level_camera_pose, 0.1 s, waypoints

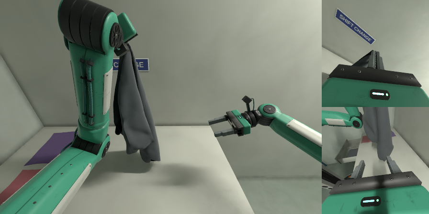R 230 378 439, -94 34 1, 0 -1 100, 67. L -120 44 469, -1 20 98, 86 -49 11, 2. Base. Head 0 31. Camera 1516, 0 53 85, 100 0 0
R558595360406534501500499600067 L470511367499520598586451511002 B500500500 E500500

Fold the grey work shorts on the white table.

R558595360406534501501498600067 L470511367499519598573434514000 E500503
